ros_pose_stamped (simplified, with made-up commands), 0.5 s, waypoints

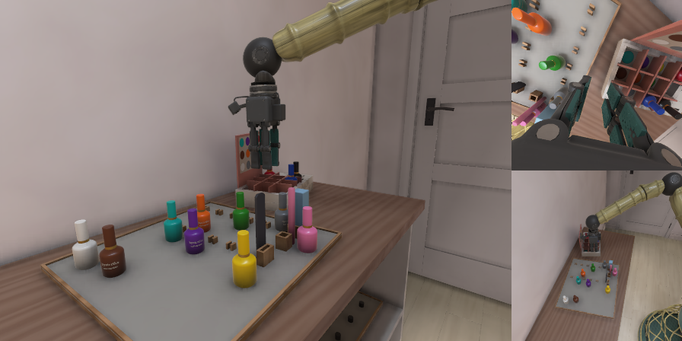R 708 -488 141, 0 -1 -100, -1 -100 1, 31. Camera 433 110 256, 44 -87 -21, -90 -44 -3
pose: {position: {x: 0.7084, y: -0.4880, z: 0.1411}, orientation: {x: 1.000, y: -0.003, z: -0.001, w: 0.004}}
gripper: {position: 0.0313}

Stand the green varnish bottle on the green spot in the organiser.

pose: {position: {x: 0.7186, y: -0.3789, z: 0.1275}, orientation: {x: 1.000, y: -0.002, z: 0.000, w: 0.001}}
